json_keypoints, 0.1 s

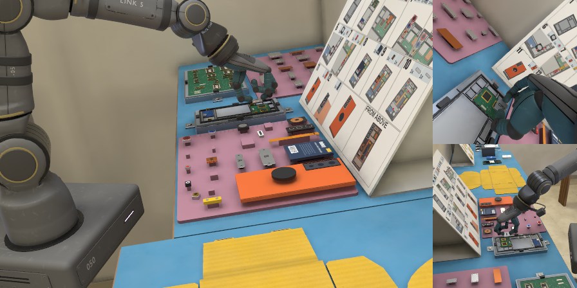R 442 260 39, 2 1 -100, 94 35 2, 8, tips 15 24 91, 15 52 92, 6 38 55. Base. Camera 667 -633 352, -32 86 -39, 95 28 -14
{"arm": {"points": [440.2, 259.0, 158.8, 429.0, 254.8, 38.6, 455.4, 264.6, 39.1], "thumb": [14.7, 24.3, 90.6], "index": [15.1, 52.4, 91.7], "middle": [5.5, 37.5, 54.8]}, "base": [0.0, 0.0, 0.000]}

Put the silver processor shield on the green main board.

{"arm": {"points": [439.9, 284.8, 150.3, 433.1, 282.7, 30.1, 451.8, 289.7, 30.6], "thumb": [14.8, 27.4, 88.8], "index": [15.6, 49.3, 90.4], "middle": [5.5, 37.5, 54.7]}, "base": [0.2, 0.2, 0.000]}
